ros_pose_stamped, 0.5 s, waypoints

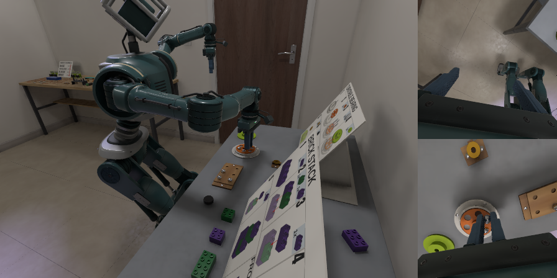R 469 -105 56, -1 -1 -100, -50 -87 1, 14. L 300 425 274, 0 0 -100, 0 -100 0, 110. Base. Camera 384 -884 490, -9 89 -46, 100 7 -6
right_pose: {position: {x: 0.4690, y: -0.1046, z: 0.0562}, orientation: {x: 0.966, y: -0.257, z: -0.005, w: 0.005}}
right_gripper: {position: 0.0140}
left_pose: {position: {x: 0.2996, y: 0.4246, z: 0.2741}, orientation: {x: -1.000, y: 0.000, z: 0.001, w: 0.000}}
left_gripper: {position: 0.1100}
base: {forward: 0.0000, left: 0.0000, turn_left: 0.000}

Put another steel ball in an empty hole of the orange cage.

right_pose: {position: {x: 0.4783, y: -0.0848, z: 0.0518}, orientation: {x: 0.966, y: -0.258, z: -0.002, w: 0.002}}
right_gripper: {position: 0.0000}
left_pose: {position: {x: 0.2993, y: 0.4242, z: 0.2746}, orientation: {x: -1.000, y: 0.000, z: 0.000, w: 0.000}}
base: {forward: -0.0001, left: -0.0002, turn_left: 0.000}
